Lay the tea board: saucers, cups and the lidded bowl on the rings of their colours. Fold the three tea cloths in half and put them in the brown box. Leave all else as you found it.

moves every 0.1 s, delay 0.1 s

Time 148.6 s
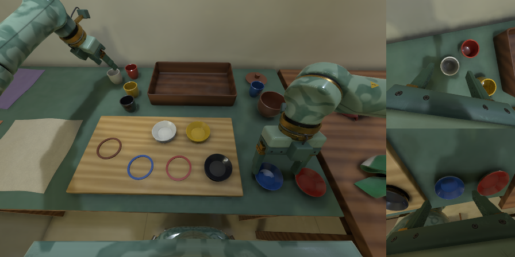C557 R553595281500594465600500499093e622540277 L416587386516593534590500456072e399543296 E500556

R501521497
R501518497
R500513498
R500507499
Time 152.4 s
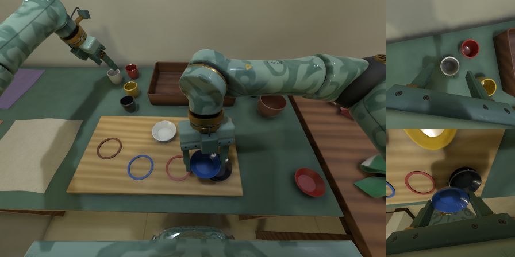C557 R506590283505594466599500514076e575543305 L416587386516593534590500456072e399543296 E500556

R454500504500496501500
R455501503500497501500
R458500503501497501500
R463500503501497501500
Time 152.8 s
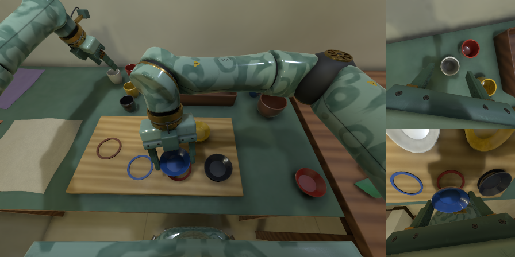C557 R487590285507594466598500520076e556542307 L416587386516593534590500456072e399543296 E500556

R467500503501497501500
R472500503501498500500
R477500502501498500500
R484501502
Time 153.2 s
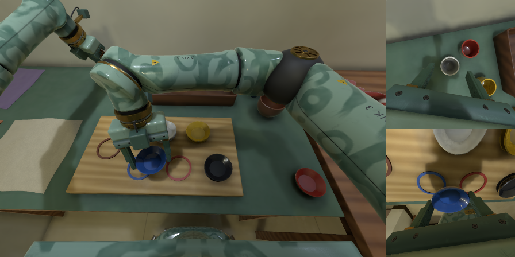C557 R473590286509594466597499524076e541539304 L416587386516593534590500456072e399543296 E500556

R490503501501499501500
R495502501
hold
hold
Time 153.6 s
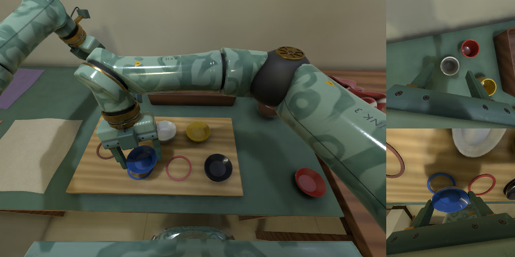C557 R468591286509594467597500525076e536539303 L416587386516593534590500456072e399543296 E500556

hold
R500501499
R498503499
R497504499
R497504500
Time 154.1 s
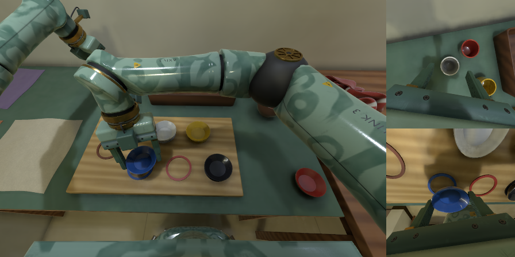C557 R467591286509594467597500525076e535539303 L416587386516593534590500456072e399543296 E500556

R497504500
R497504499
R496504499
R496504499
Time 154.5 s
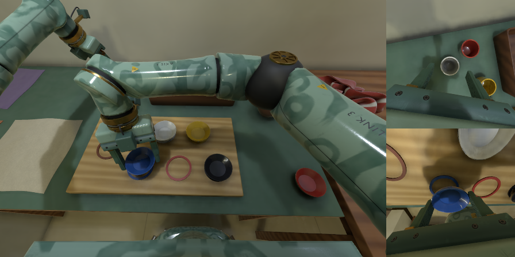C557 R466593286509594467597500525076e534540302 L416587386516593534590500456072e399543296 E500556

R497504499
R497504499
R497504499
R497504499
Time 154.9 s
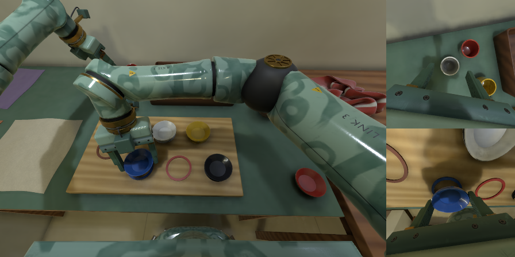C557 R464595286509594467597500525076e532541302 L416587386516593534590500456072e399543296 E500556

R497504500
R497504500
R499505499
R500505499
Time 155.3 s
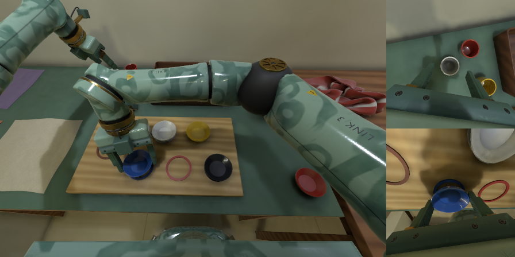C557 R463597286509594467597500525076e531542301 L416587386516593534590500456072e399543296 E500556

R500505500e500507499
R500504500
hold
R501501499
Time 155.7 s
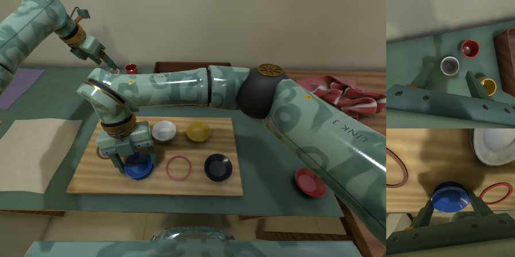C557 R463599287509594467597500525076e531544301 L416587386516593534590500456072e399543296 E500556

R500501499
R500502499
hold
R500501500
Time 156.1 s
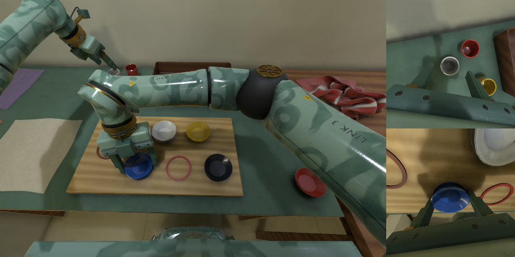C557 R463600286509594467597500525076e531545301 L416587386516593534590500456072e399543296 E500556

R500501500
R500502499
R500499499
hold
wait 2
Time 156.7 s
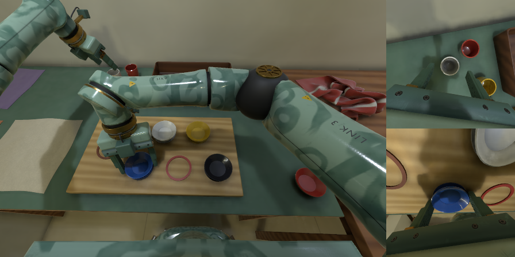C557 R463600286509594467597500525076e531545301 L416587386516593534590500456072e399543296 E500556

hold
hold
R501500500500500500517
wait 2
R500499499
R500498499
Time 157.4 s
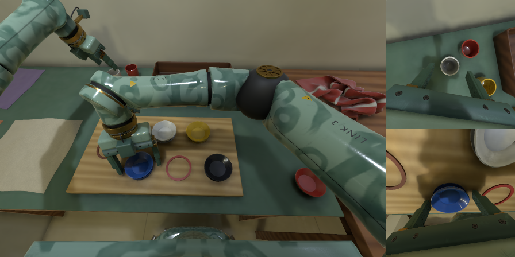C557 R463601287509594467597500525093e531545301 L416587386516593534590500456072e399543296 E500556

R500490499
R501481499
R506476500
R513476500500501500500
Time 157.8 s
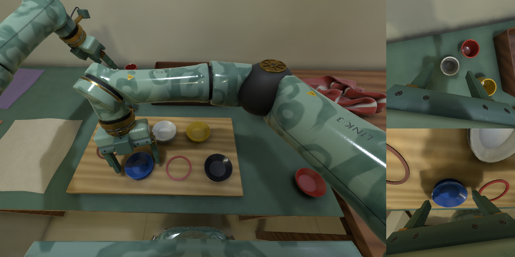C557 R464595286509594467597500525093e531543301 L416587386516593534590500456072e399543296 E500556

R527483499499502500500
R542492498499504500500
R550498498499504500500e552508511
R552499498500504499500e553509507
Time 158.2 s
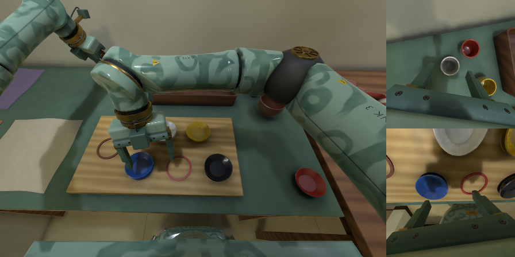C557 R477590286507594467598501521093e543540305 L416587386516593534590500456072e399543296 E500556

R552500498500505499500e553506503
R552500498499505499500e554503500
R552500498499504499500e554503496
R552500498499504499500
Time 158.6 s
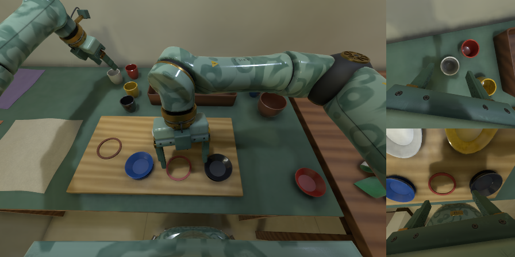C557 R495590286505594467599501516093e565543307 L416587386516593534590500456072e399543296 E500556

R552500498499504499500
R552500498499504499500
R553500499500504499500
R553500499500504499500
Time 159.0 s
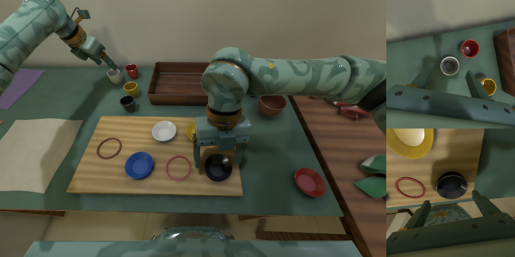C557 R519590285502594466600501509093e587543302 L416587386516593534590500456072e399543296 E500556

R553500498500504499500
R552500498499505499500
R552500497499505500500
R552500496500504500500
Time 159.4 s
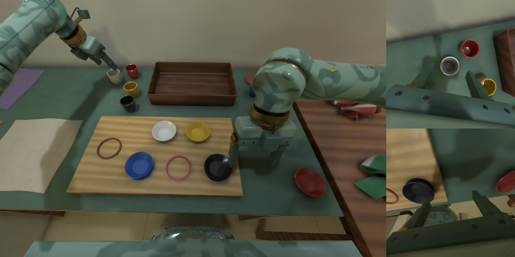C557 R540590285500594466600501502093e609540290 L416587386516593534590500456072e399543296 E500556

R552500494500502499500
R552500491
R549500489
R545499488
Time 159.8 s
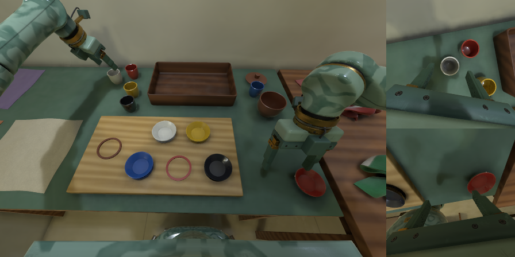C557 R559590282499594466600501499093e626537272 L416587386516593534590500456072e399543296 E500556

R541500489
R536500491
R528502493
R520505494
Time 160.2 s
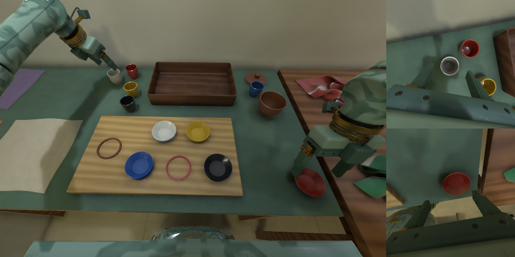C557 R577590278499594465600501499093e634535254 L416587386516593534590500456072e399543296 E500556

R511509497
R505510498500500499500
R501507499
hold
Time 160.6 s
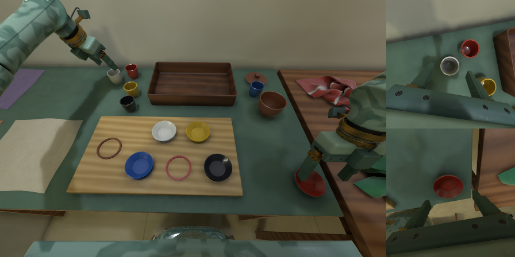C557 R581594276499594465600500499093e636535248 L416587386516593534590500456072e399543296 E500556

hold
hold
R500508499
R499517499
R498522498
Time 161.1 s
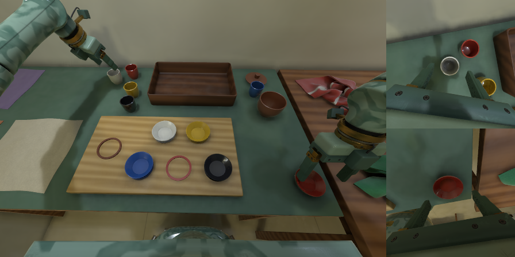C557 R581595276500594465600500499093e636536248 L416587386516593534590500456072e399543296 E500556

R499521498501500500500
R499518498
R499513499
R499507499
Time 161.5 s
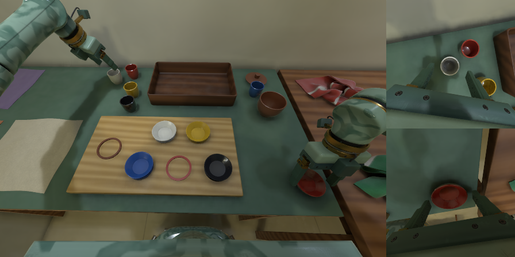C557 R580604276500594466600500499093e636538250 L416587386516593534590500456072e399543296 E500556

R500502499
hold
hold
R500500500500500500496
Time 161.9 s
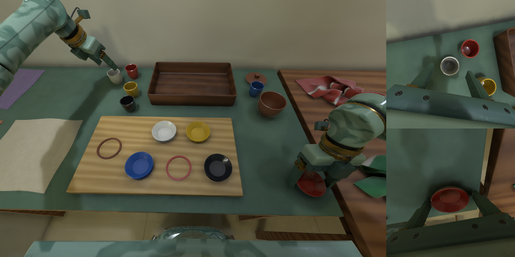C557 R580606276499594466600500499093e636539250 L416587386516593534590500456072e399543296 E500556

hold
R500499500500500500496
hold
R500499499500500500496
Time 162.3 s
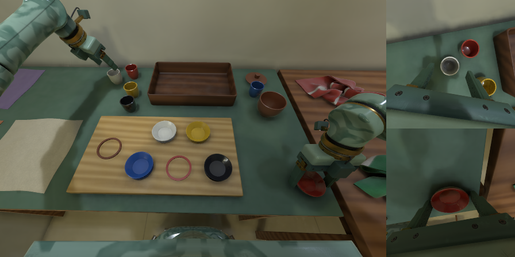C557 R580606276499594466600500499085e635539250 L416587386516593534590500456072e399543296 E500556

R500500499
R500500499500500500496
hold
R500500500500500500496
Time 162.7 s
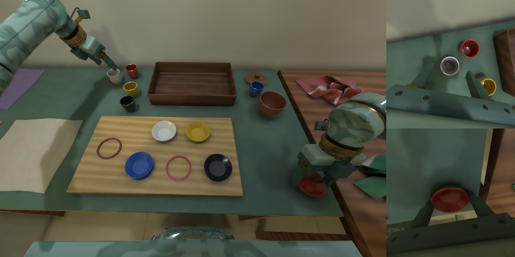C557 R580606276499594466600500499078e635539250 L416587386516593534590500456072e399543296 E500556

hold
R500500500501500500496
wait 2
R500490500
R500480500
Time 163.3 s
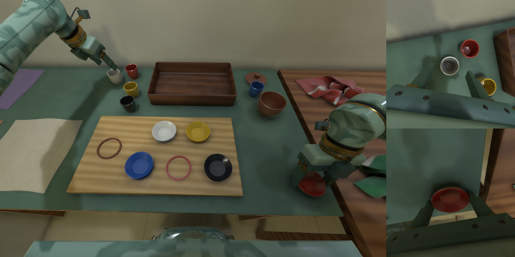C557 R580606276499594466600500499077e636539250 L416587386516593534590500456072e399543296 E500556

R498471500
R494468501
R484472504
R473480507499500500500
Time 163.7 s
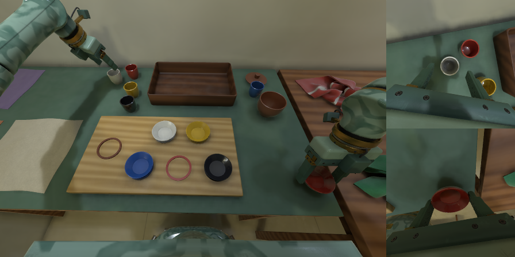C557 R579595276499594467600500499077e636536249 L416587386516593534590500456072e399543296 E500556

R463490510
R456496512499500500500
R453500512
R452500512
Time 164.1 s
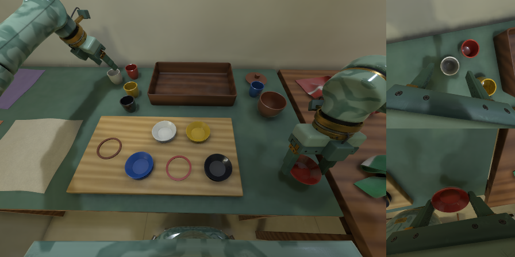C557 R566590280501594466600499499077e629536265 L416587386516593534590500456072e399543296 E500556

R452500509500498501500
R451500506500496501500
R451500503500495501500
R451500501500495501500
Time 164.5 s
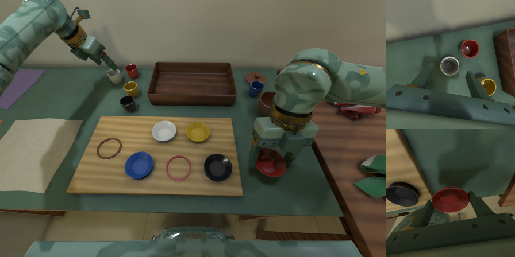C557 R546590284502594465600499502077e615539284 L416587386516593534590500456072e399543296 E500556

R451500500500495501500
R451500500500494501500
R451500500500494501500
R452500500501494501500
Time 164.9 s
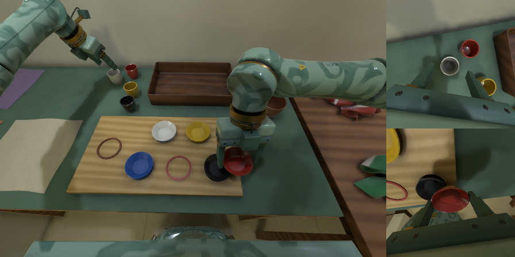C557 R526590285505594465599499510077e596542298 L416587386516593534590500456072e399543296 E500556

R453500501501495501500
R455500501500495501500
R459500500500495501500
R464500500501495501500
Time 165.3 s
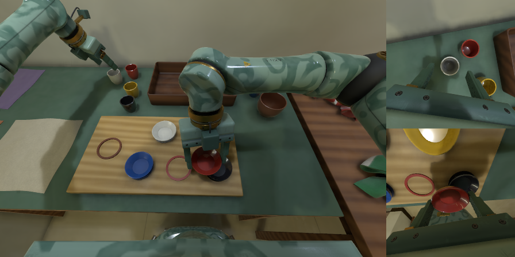C557 R507590285507594466598499518077e575542305 L416587386516593534590500456072e399543296 E500556

R470500500501496501500
R475500501
R482501500500498501500
R488502500
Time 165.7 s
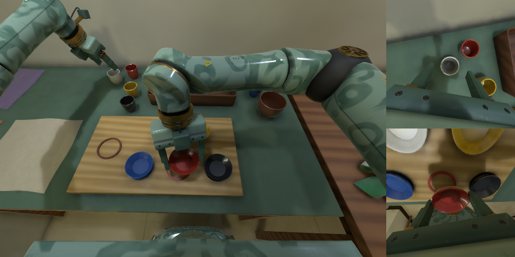C557 R494590286509594467597499524077e562540307 L416587386516593534590500456072e399543296 E500556

hold
hold
hold
R500501499
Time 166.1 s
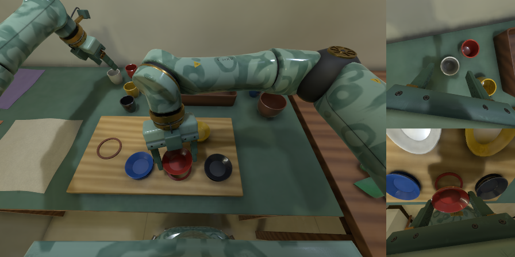C557 R491591286509594467597500525077e559541307 L416587386516593534590500456072e399543296 E500556

R499503499
R500505499
R500505499
R500506499
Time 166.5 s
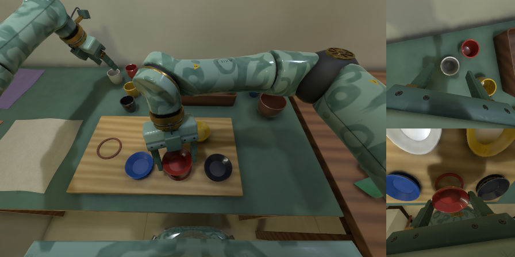C557 R491592286509594467597500525077e558541307 L416587386516593534590500456072e399543296 E500556

R500506500
R500506500
R500505499
R499505499
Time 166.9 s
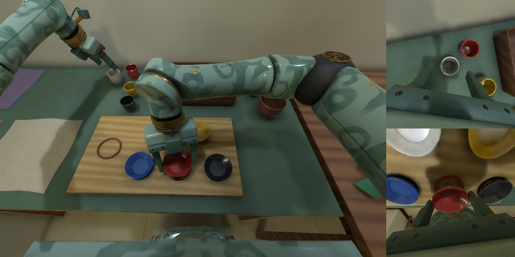C557 R491595286509594467597500525077e558543307 L416587386516593534590500456072e399543296 E500556

R499505499
R500505499
R501505499
R501505500
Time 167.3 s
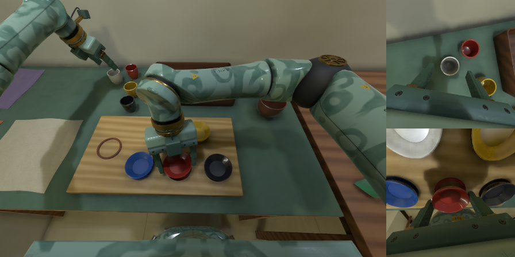C557 R490597286509594467597500525077e558544306 L416587386516593534590500456072e399543296 E500556

R500506500
R500505499
R500503499
R500501499e499504500
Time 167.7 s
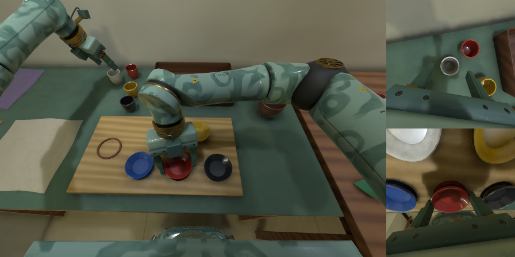C557 R490600286509594467597500525077e558546306 L416587386516593534590500456072e399543296 E500556

R500501500e499504500
R500501500e499503500
R500501500
R500501499
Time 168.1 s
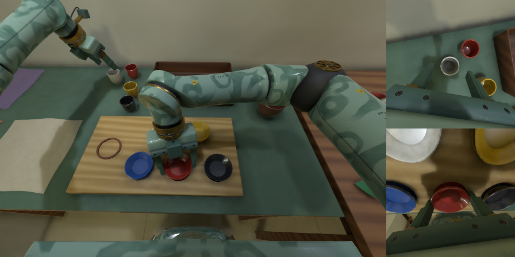C557 R490600285509594467597500525077e558547306 L416587386516593534590500456072e399543296 E500556

R500501499
R500502499
R500499500
hold
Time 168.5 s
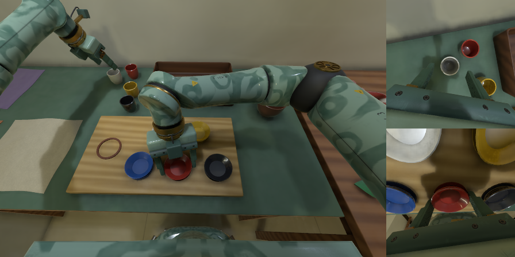C557 R490600286509594467597500525077e558547306 L415587386516593534590500456072e399543296 E500556

hold
R500500499
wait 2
R500499499500500500516
hold
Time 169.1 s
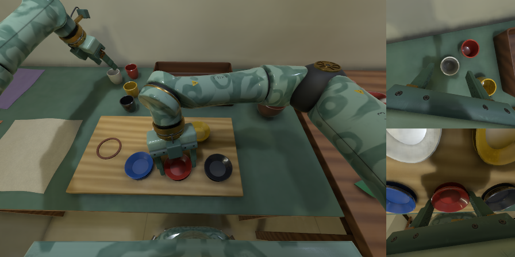C557 R490600286509594467597500525077e558547306 L416587386516593534590500456072e399543296 E500556

hold
hold
R501497500
R501488500
R500478500
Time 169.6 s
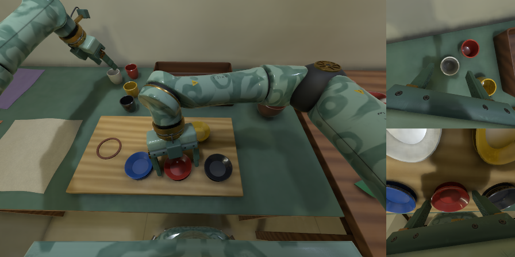C557 R490600285509594467597500525093e558546306 L416587386516593534590500456072e399543296 E500556

R500468500
R504465503
R513471513502503499500
R522481524503506499497
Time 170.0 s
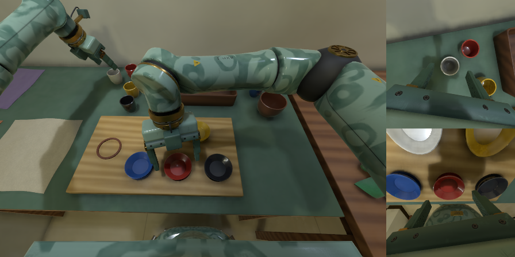C557 R491590286509594467597500525093e559539307 L416587386516593534590500456072e399543296 E500556

R530491533504509499500
R535498538505510499500e536494497
R537501540506510499500
R537501541506509499495
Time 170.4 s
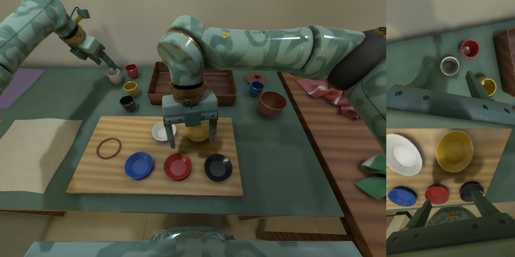C557 R502583298506596471599498514090e571533306 L416587386516593534590500456072e399543296 E500556

R537500540505510499500
R536500540505510499500
R537500540506510499500
R537500540506509499496
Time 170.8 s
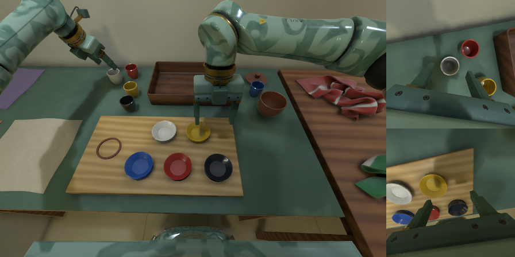C557 R517584315503597477600497499085e584531303 L416587386516593534590500456072e399543296 E500556

R537500539506509499500
R537500540506510499500
R537500540506510499500
R537500539505510499496 L500501500
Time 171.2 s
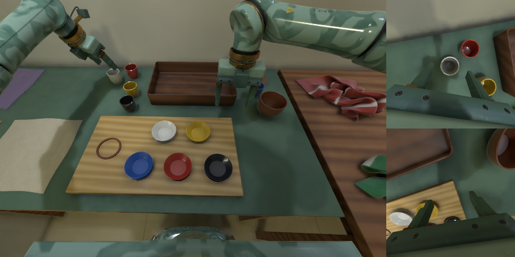C557 R532584332501599485599497485081e592529300 L416587386516593534590500456072e399543296 E500556

R536500539505510499500 L501508501
R536500539506510499500 L502515503
R535500538506509499500e502504499 L502521504
R533500535505508499496 L502522504
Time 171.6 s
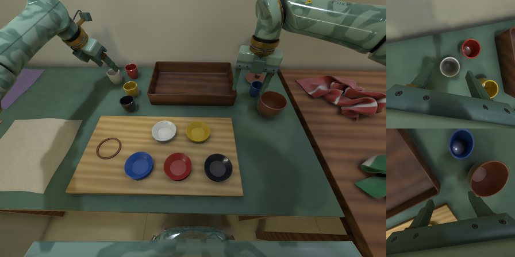C557 R547584348500600491596498471077e595528298 L416590387516593534590500456072e400545296 E500556

R528500531505507499500 L502520504
R524500526504507499500 L502517504
R519502521503506499500 L501514503
R513505515503504499500 L501510501
